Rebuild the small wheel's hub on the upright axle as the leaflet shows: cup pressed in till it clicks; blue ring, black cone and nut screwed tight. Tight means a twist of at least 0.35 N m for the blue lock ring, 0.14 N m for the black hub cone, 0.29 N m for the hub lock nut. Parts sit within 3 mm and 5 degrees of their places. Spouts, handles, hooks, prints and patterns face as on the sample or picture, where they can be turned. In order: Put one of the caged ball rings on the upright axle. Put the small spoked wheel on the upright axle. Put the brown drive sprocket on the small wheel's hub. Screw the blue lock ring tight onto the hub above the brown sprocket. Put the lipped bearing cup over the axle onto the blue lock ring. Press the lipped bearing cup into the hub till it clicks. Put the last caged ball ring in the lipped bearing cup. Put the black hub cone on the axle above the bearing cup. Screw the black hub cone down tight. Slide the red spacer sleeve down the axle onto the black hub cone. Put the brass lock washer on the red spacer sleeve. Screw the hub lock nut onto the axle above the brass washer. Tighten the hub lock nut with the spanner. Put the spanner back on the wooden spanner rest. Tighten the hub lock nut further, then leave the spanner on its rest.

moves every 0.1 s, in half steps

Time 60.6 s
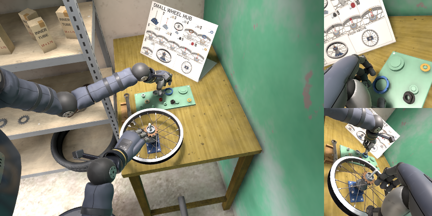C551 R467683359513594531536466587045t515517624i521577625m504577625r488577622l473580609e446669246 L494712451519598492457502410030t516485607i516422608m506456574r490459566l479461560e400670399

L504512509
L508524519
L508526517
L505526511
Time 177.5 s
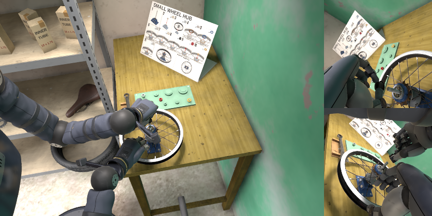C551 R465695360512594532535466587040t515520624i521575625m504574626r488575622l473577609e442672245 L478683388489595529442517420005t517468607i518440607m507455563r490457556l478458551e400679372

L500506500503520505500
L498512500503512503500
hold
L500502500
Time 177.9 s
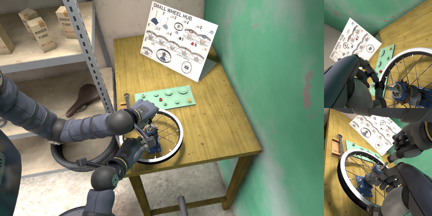C551 R465695360512594532535466587040t515520624i521575625m504574626r488575622l473577609e442672245 L477685388489594531436517425005t517468607i518440607m507455563r490457556l478458551e398679375

L500500500500500500500
hold
L500500500500500502500
L500502500501500506500
L500502500501498512500
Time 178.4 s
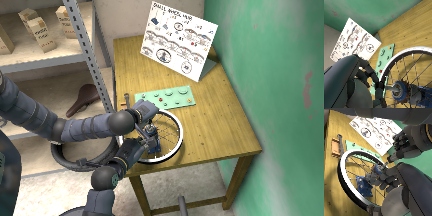C551 R465695360512594532535466587040t515520624i521575625m504574626r488575622l473577609e442672245 L477685388486594532435516425005t517468607i518440607m507455563r490457556l478458551e398679375

L500502500501498514500
L500502500503498514500
L500506500503498512500
L500510500502498510500
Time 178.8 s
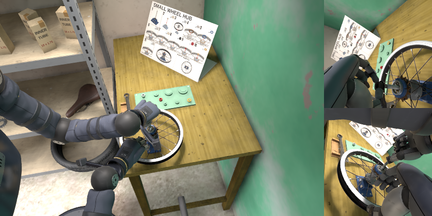C551 R465696360512594532535466587040t515520624i521575625m504574626r488575622l473577609e442672245 L477686388477591533435511424005t517468607i518440607m507455563r490457556l478458551e402678375

L500514500
L500514500
hold
L500510500
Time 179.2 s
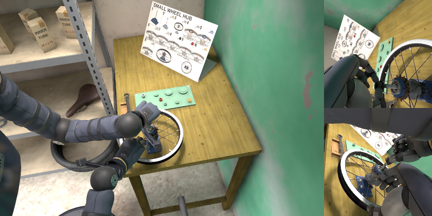C551 R465695360513594532535466587040t515520624i521575625m504574626r488575622l473577609e442672245 L477687388476591533436511424005t516467606i518440607m507455563r490457556l478458551e403678374

L500510500
Lt503490495
L498504500500500502500
L498490500503500503500
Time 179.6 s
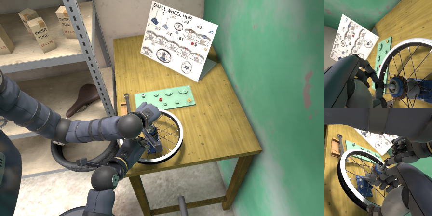C551 R465696360512594532535466587040t515520624i521575625m504574626r488575622l473577609e442672245 L477688388474591533435510424005t518468607i518440608m507455563r490457556l478458551e402678374

L498482500506500507500
L500490500508500508500
L500504500508500508500
L500512500506500507500
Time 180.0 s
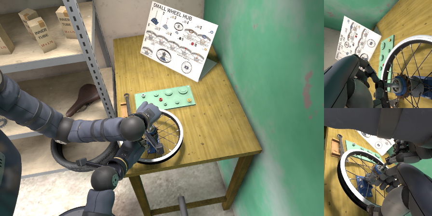C551 R465695360512594532535466587040t515520624i521575625m504574626r488575622l473577609e442672245 L477687388469587538435510425005t518468607i518440608m507455563r490457556l478458551e405678375

L500514500
L500514500
hold
L499504502
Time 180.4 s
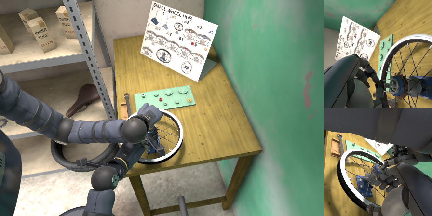C551 R465696360512594532535466587040t515520624i521575625m504574626r488575622l473577609e442672245 L477689388468587539435510425005t519468606i518440608m507455563r490457556l478458551e405678374

hold
L499504502
L499520502
L499538502e486504503
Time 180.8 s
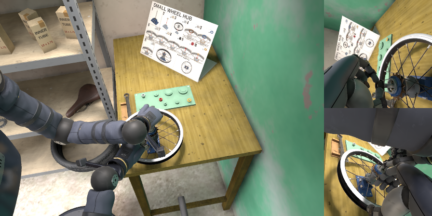C551 R465695360512594532535466587040t515520624i521575625m504574626r488575622l473577609e442672245 L477691388469587539435510425005t518467606i518440608m507455563r490457556l478458551e404678374

L497538503e486504503
L497528503e488504501
Le494502499
L497506503
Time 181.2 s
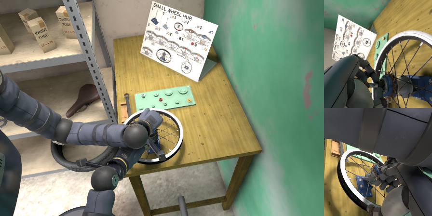C551 R465695360512594532535466587040t515520624i521575625m504574626r488575622l473577609e442672245 L477696388468587539435510425005t518467606i518440608m507455562r490457556l478458551e402678374

hold
hold
L500500500
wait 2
Lt500491496i502512493
L500500500
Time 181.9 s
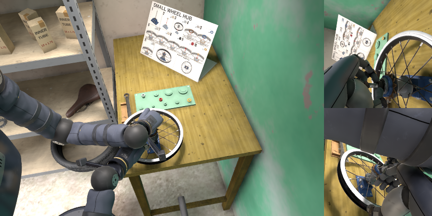C551 R465695360512594532535466587040t515520624i521575625m504574626r488575622l473577609e442672245 L477696388468587539435510425005t518467606i518440608m507455562r490457556l478458551e403678374

hold
hold
hold
Lt500493497i502509495
L496502501t500498499i500503499
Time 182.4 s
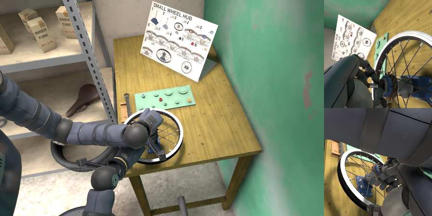C551 R465695360512594532535466587040t515520624i521575625m504574626r488575622l473577609e442672245 L477696388468587539435510425005t518467606i518440608m507455562r490457556l478458551e403678374

L497504503t500501500i500499500
Lt500503500i500498500
Lt500504501i499497500
Lt500505502i499496500
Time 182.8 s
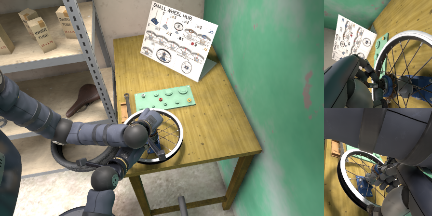C551 R465695360512594532535466587040t515520624i521575625m504574626r488575622l473577609e442672245 L477696388469587539435510425008t518470606i518437608m507455562r490457556l478458551e402678374

L496502501t500504501
Lt500505501
Lt500502500
Lt500499500
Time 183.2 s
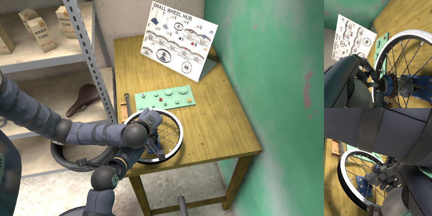C551 R465695360512594532535466587040t515520624i521575625m504574626r488575622l473577609e442672245 L477696388469587539435510425014t518474607i517435608m507455562r490457556l478458551e402678374

L500502500500498498500
L500502500494496491500
L500500500488494482500
L498500500482490477500
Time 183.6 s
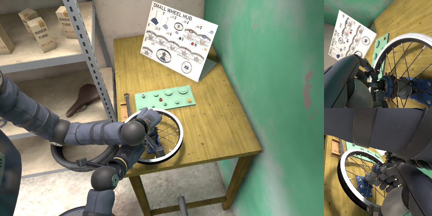C551 R465696360512594532535466587040t515520624i521575625m504574626r488575622l473577609e442672245 L477696388475592532439511422012t518472607i517435608m507455562r490457556l478458551e400679374

L499498502480488474500
L499498502479488472500m500500501
L500498500479488470500i500499500m500501504r500502502l500501502
L500498500479488470500m500502507r500501504
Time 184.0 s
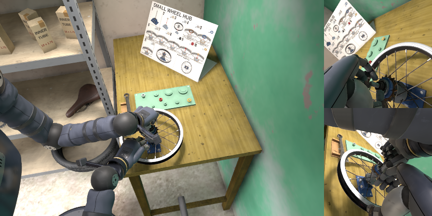C551 R465695360512594532535466587040t515520624i521575625m504574626r488575622l473577609e442672245 L478696388494599514448509415012t518472607i517434608m507456565r490458557l478459552e394681371

L498498500479488472500m500502507r500502507l501502505e469504509
L499500502479488472500m500500506l501501503e469498534
L499500502479488472500m500499505r500500504l501502504e468496540
L499500502482484473500r500500502e472496531
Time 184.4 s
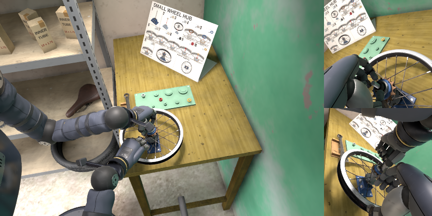C551 R465696360512594532535466587040t515520624i521575625m504574626r488575622l473577609e442672245 L478696388515599499459505409012t518472607i517434608m507456573r490459563l479461557e387681376

L498502500485478479500r500500502l501501503e483498514
L500500498489472488500l500500502e504500493
L501502496494468499500r500501501e524500488
L501502498499466506500r500501501e540498495
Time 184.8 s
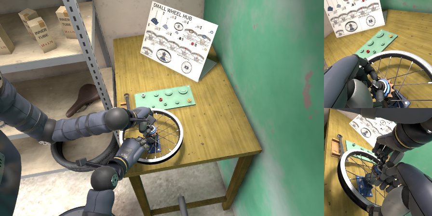C551 R465695360512594532535466587040t515520624i521575625m504574626r488575622l473577609e442672245 L478696387522598497480501402012t518472607i517434608m507456574r490460565l479461559e388681376

L500500500502466510500
L500500500500468510500
L500500498500472508500
L500500498501480506500
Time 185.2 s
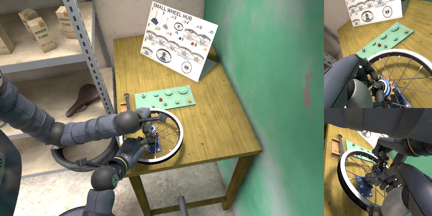C551 R465695360512594532535466587040t515520624i521575625m504574626r488575622l473577609e442672245 L478696387516599502503501400012t518472607i517434608m507456574r490460566l478461559e396680372

L500500500501486504500
hold
L500500500
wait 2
Lt500495500i501505500
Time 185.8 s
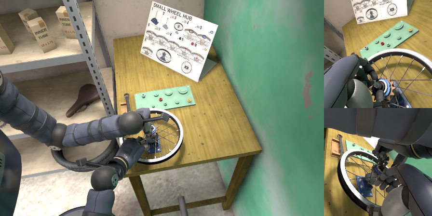C551 R465695360512594532535466587040t515520624i521575625m504574626r488575622l473577609e442672245 L478696387514599502507501400012t518472607i517434608m507456574r490460566l478461559e399680370

L500500500500502500500
Li501506500
L500500502500504500500t499502500i500506500
L500500502500514500500t500502499i500501499
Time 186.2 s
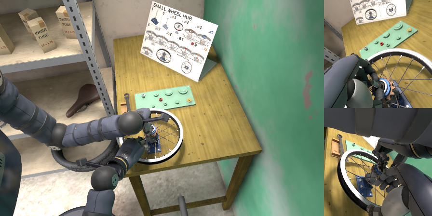C551 R465695360512594532535466587040t515520624i521575625m504574626r488575622l473577609e442672245 L478696387514599502505502400006t518469607i518440609m507456574r490460566l478461559e398680371

L500500502500530500500t501495496i501505496m500500499r500500499l500499499e477500532
L500500502500564500500t501488494i502510493m500500497r500500497l501499498
L500500502500596500500t501486493i503513492l501499497e425486593
L500500502500610500500m500500497r500500497
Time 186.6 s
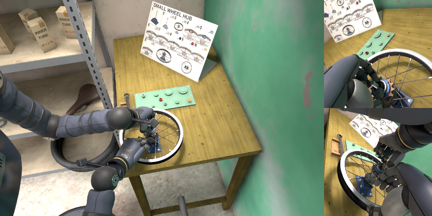C551 R465695360512594532535466587040t515520624i521575625m504574626r488575622l473577609e442672245 L478697387513599496460502408005t519468606i520441607m507456571r490460563l479460557e388679383

L503500503500614498500t500486493i501515492m500500497r500500497l500500498
L504500501500616498500t501486493m500500497r500500497l500500498e444432630
L504500501500614498500t503486493m500500497r500500497l500500498
L501502504500608500500m500500497r500499497l500499498
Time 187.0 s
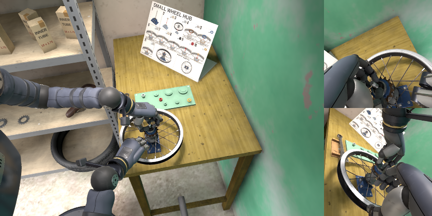C551 R465695360512594532535466587040t515520624i521575625m504574626r488575622l473577609e442672245 L478696387506599487404502471004t519467606i518441608m507456568r490460560l479460554e377665410

L500502502500602500500
L502502501500596500500m500500497r500499498l500499498
L502502500498596499500e549436550
L502502500498596499500e563448535
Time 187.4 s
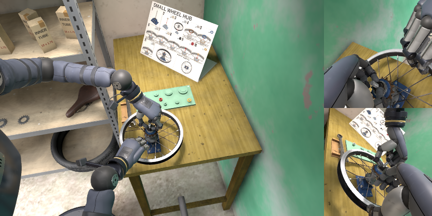C551 R465695360512594532535466587040t515520624i521575625m504574626r488575622l473577609e442672245 L478697387495599487411502545004t520467606i518441608m507456564r490459557l478459552e384648427

L502502501500596500500t499486492m500499498r499499499l500499499
L502502500500598500500
L502502500500606500500
L500502500500612500500r500498499
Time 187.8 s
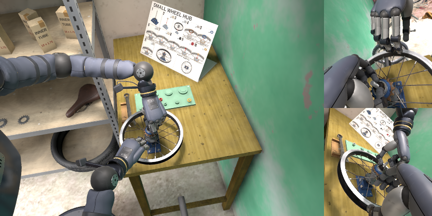C551 R465695360513594532535466587040t515520624i521575625m504574626r488575622l473577609e442672245 L478697386488599494466502594005t520467606i518441608m507455562r490458556l478458551e402646425

L500502498500614500500
L500502498500612500500
L500502498500602500500e586478462
L500500498500584502500e568464476
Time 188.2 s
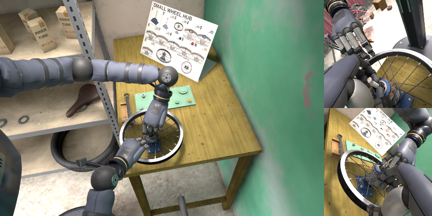C551 R465696360512594532535466587040t515520624i521575625m504574626r488575622l473577609e442672245 L478697387488599504545502589005t520467606i518441608m507455562r490457556l478458551e422644416

L500500500500548502500
hold
hold
Lt498489495i502512493e503492503
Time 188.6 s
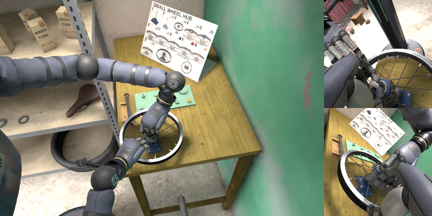C551 R465695360512594532535466587040t515520624i521575625m504574626r488575622l473577609e442672245 L478697387488599506563503578005t520467606i518441608m507455562r490457556l478458551e427641415

L502498500502498500500t500496498i501504498
L502494500502488500500t500501500i500499500e497486513
L502492500500474500500t501503500i500498500
L500494502498442500500t500504501i499496500
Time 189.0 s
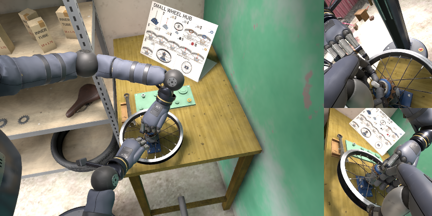C551 R465696360512594532535466587040t515520624i521575625m504574626r488575622l473577609e442672245 L478696387488599506555502584006t520468606i518440608m507455562r490457556l478458551e426638417

L500498502498412500500t499505501i499494500m500500501r500501501l500500501
L499500504500398500500t498502500m500501505r500502504l501502503
L499500504500396500500m500502507r500501503l501503504
L500500502500396500500m500502508r500502506l500501504
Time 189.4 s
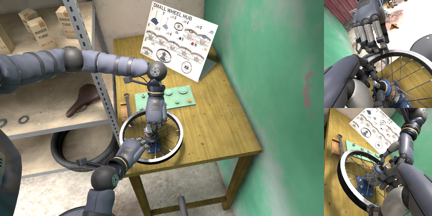C551 R465695360512594532535466587040t515520624i521575625m504574626r488575622l473577609e442672245 L478696387486599496486502599012t519472607i517434608m507456567r490458559l478460554e409640426

L500500500500398500500t499500499i500500499m499500506r500500504l500500503
L498500500500404498500m499499504r500500504l500500503
L499500502500412498500t499500500r500500502
L499500502500418498500m500500502r500500502l500500502e444482517
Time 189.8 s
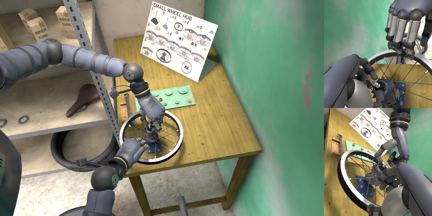C551 R465695360512594532535466587040t515520624i521575625m504574626r488575622l473577609e442672245 L478696387492599488424501565012t518472606i517434607m506456573r490459564l478460558e391636433

L498500499500420498500e448514498
L499498496498420500500i500501500r500500502l501500501e449554475
L499498496498416500500r500501501e453592447
L498502500500408500500r500501501l501501501e465606428
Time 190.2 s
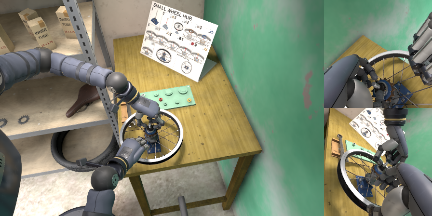C551 R465696360512594532535466587040t515520624i521575625m504574626r488575622l473577609e442672245 L478695386501599485401502510012t517472607i517434608m506457574r490459566l479460559e380646428

L497502505500400502500
L499500504500396502500
L498502500502396501500
L498502499502396501500
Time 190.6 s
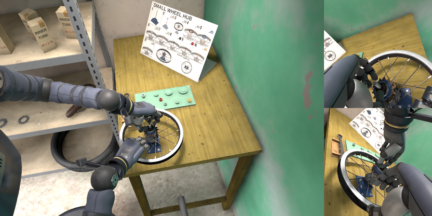C551 R465695360512594532535466587040t515520624i521575625m504574626r488575622l473577609e442672245 L478695388511599489421502438012t517472607i517434608m506457574r490460566l479461560e381666409

L497502497500394502500
L497504495500396502500
L499506494501408504500e575526407
L501506494501422504500e563516409
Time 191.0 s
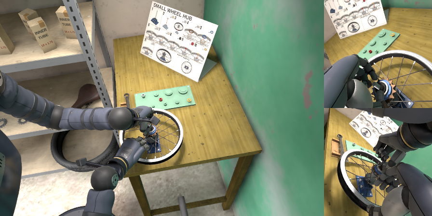C551 R465695360512594532535466587040t515520624i521575625m504574626r488575622l473577609e442672245 L478696388516599500485502401012t517472607i517434608m506457574r490460566l479461560e395677387

L499506496499446502500e540516409
L497506495499476502500
hold
L500500500
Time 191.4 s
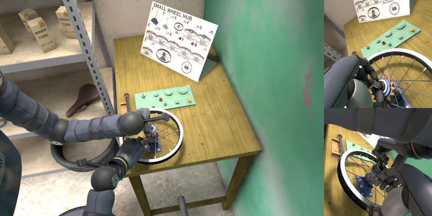C551 R465695360512594532535466587040t515520624i521575625m504574626r488575622l473577609e442672245 L478697387514599503510502401012t517472607i517434608m506457574r490460566l479461560e400679375

hold
hold
Lt500496500i500504500
Lt500495500i500505500
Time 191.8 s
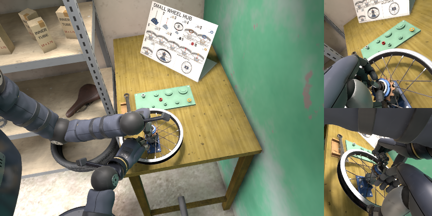C551 R465696360512594532535466587040t515520624i521575625m504574626r488575622l473577609e442672245 L478697387514599503510502400011t517471607i517435608m506457574r490460566l479461560e400679375

L500500500500502500500
L500500500500506500500t500500499i500505500
L500500500500514500500t500503499i500505500
L500500502500528500500t500503500i500505500
